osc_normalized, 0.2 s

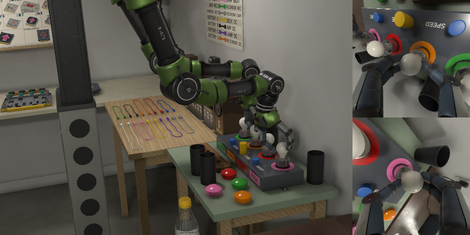R 561 -166 124, 33 -34 -88, 63 -62 47, 35, tips 0 -26 145, 12 27 146, -12 25 146. L 566 56 125, 3 -47 -88, -6 88 -47, 35, tips 0 27 145, 12 -26 146, -12 -25 146. Base. Camera -149 -1471 713, 24 92 -30, 96 -27 -6

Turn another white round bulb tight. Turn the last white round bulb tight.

[0.010, 0.004, -0.004, 0.001, 0.006, -0.644, 0.68, 0.000, 0.000, 0.000, 0.000, 0.000, 0.000, 0.000, 0.000, 0.000, 0.004, -0.004, -0.001, -0.004, 0.006, -0.565, 0.67, 0.000, 0.000, 0.000, 0.000, 0.000, 0.000, 0.000, 0.000, 0.000, 0.000, 0.000, 0.000]
